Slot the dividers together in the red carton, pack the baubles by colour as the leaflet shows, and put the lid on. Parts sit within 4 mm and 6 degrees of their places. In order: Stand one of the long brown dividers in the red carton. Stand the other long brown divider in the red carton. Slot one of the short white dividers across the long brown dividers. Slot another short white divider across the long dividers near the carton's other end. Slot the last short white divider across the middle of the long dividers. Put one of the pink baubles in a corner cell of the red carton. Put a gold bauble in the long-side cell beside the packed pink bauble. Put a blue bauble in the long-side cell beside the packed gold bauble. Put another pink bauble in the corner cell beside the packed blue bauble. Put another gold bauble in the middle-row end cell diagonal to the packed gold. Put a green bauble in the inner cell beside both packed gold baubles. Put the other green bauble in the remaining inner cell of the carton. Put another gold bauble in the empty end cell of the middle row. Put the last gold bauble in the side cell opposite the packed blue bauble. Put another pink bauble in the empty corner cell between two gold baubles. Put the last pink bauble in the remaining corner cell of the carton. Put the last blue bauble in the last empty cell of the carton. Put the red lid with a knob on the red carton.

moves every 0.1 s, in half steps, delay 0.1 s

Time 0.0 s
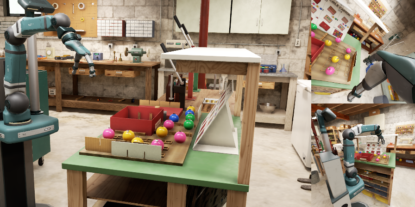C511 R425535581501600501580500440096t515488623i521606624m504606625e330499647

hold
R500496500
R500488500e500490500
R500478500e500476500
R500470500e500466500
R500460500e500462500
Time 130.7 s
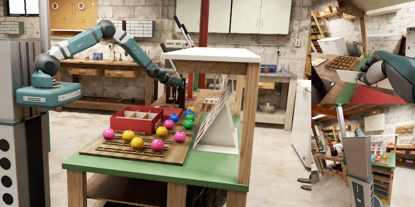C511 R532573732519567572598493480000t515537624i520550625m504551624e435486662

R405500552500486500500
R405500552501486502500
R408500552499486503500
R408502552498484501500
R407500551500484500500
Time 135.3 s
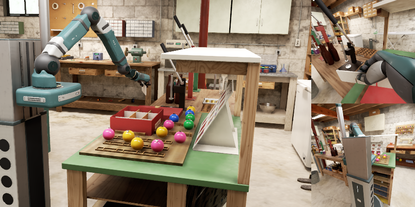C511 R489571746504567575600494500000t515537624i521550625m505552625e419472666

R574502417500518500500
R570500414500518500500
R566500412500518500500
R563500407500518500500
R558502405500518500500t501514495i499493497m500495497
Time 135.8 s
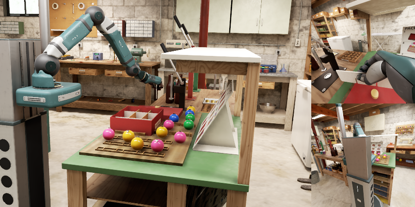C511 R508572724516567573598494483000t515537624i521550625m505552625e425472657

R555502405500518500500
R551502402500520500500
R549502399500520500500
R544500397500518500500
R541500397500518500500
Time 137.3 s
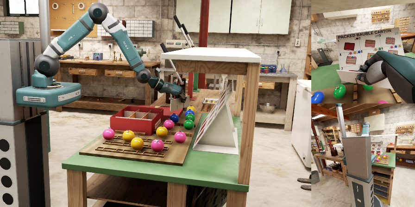C511 R537573641552566554575495434000t515538624i521550625m504552624e434471626

R497500388498518501500
R492500388497518499500
R490502389499520498500
R487502392500520500500
R482502392500520500500
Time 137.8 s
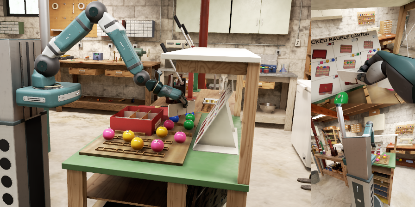C511 R536573611561566544562495422000t515538624i521550625m504552624e433471615

R477500390500520500500
R473502391500520500500
R469502393500520500500
R466502395500520500500
R462500397500520500500
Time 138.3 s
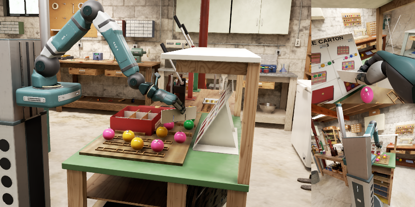C511 R528574579568566531545495411000t515538624i521550625m504552624e430471605

R458500397500520500500
R454502399498520501500
R449502402498520501500
R444502405500520500500
R437500409500520500500
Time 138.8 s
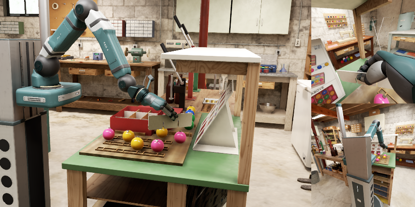C511 R518574555572566519530495405000t515538624i521550625m504552624e425470595

R434500411500520500500
R430502414500520500500
R427504416500520500500
R424502419500520500500
R421502421500520500500
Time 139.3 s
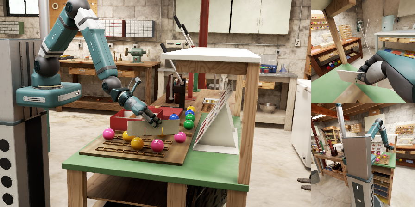C511 R499575532575566505511495401000t515538624i521550625m504552624e418469587

R418502425498520501500
R424502431498518501500
R451500457501512502500
R481500483
hold
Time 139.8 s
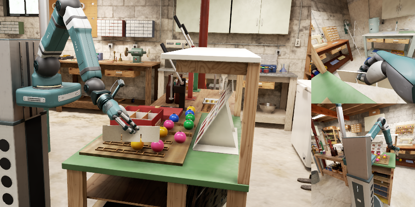C511 R483575516575566495497496400000t515538624i521550625m504552624e412469582

hold
hold
hold
R499498498
hold
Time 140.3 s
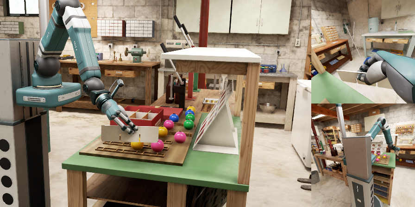C511 R483575515574567494496495400000t515538624i521550625m504552624e412469582

Rt502514494m500496498
hold
hold
R465502472499508498500
R430502444499518498500
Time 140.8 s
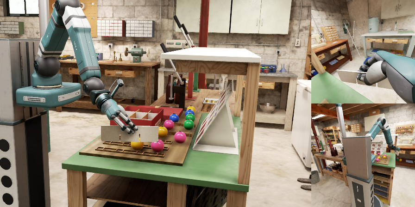C511 R477575511574566491492495400000t515538623i521551625m504552624e411469581

R415502434500520500500
R413502435500520500500
R413502435500520500500
R410502435500520500500
R409502437500520500500
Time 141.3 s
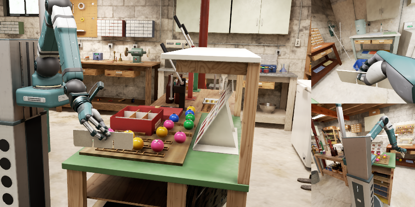C511 R457575495572566478475495403000t515538623i521551625m504552624e402469574

R414500444500520500500
R432500456500516500500
R451502469501510502500
R474502483
R490500494500502500500
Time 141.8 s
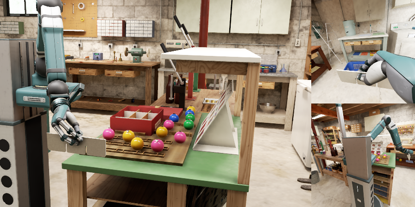C511 R441576484569566470464496407000t515538623i521551625m504552624e396470570

hold
R497500499
hold
Rt501513496
B499500498
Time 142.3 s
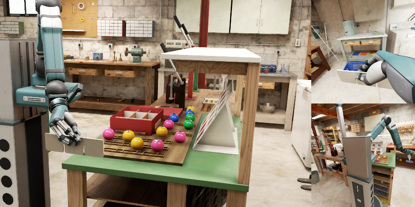C511 R441576484569566470463496407000t515538623i521551625m504552624e396470570

B497500491
B494500482
B491500472
B487500463
R497500499 B484501454
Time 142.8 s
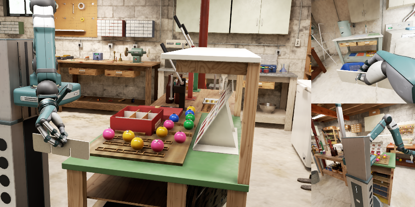C511 R425576479566566464456496410000t515538624i521551625m504552624e387470569

B482501447
R497498499500500500500 B480501441
B477501435
B475502429
B474502425
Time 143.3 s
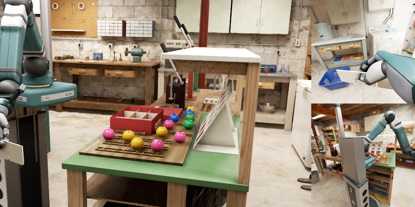C511 R377576472555566450436496423000t515538624i521551625m504552624e361470568

B474502423
B473502421
R498500501 B473502420
B473502421
B473502423
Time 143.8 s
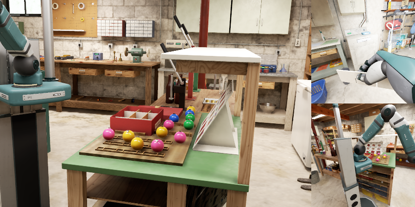C511 R316576480538566436416496446000t515538624i521551625m504552624e330470576

B474502426
B476502430
B477502435
R502500499 B479501442
B482501449
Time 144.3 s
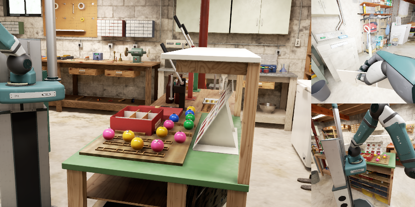C511 R264576503519566428404496471000t515538624i521551625m504552624e305470591

B485501455
B488501463
R500500500t500513495 B491501473
R502500499 B494501482
B497501491
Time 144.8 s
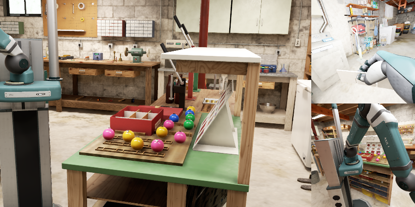C511 R246576516511566426402496482000t515538624i521551625m504552624e295470600

R502500499 B497501495
B493501491
B487501484
B481501477
B476501471
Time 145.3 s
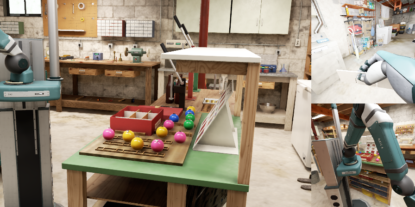C511 R236576526507566425401496487000t515538624i521551625m504552624e290470607

B470501465
R499500503 B464502459
B459502452
B455502446
R500498500 B451503439
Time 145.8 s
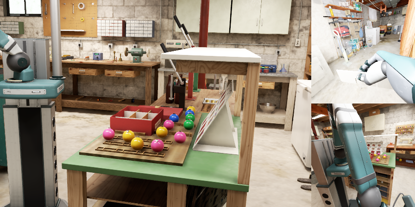C511 R210576563494566425400496505000t515538624i521551625m504552624e277470634

B447504433
R499498503 B443504430
B440504428
R501500502 B438504424
B437505421
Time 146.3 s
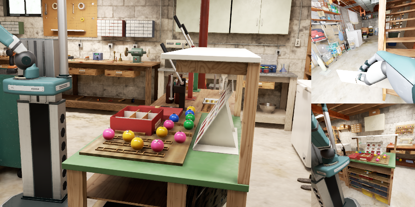C511 R182576630473566430405496532000t515538624i521551625m504552624e266470680

B436505419
R501498502 B435505419
B435505419
B436506420
B437505422
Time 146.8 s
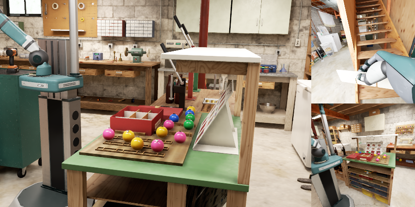C511 R174576713452566442421496561000t515538624i521551625m504552624e270470733

B439505425
B441505427
B443505431
B447504437
B451503443
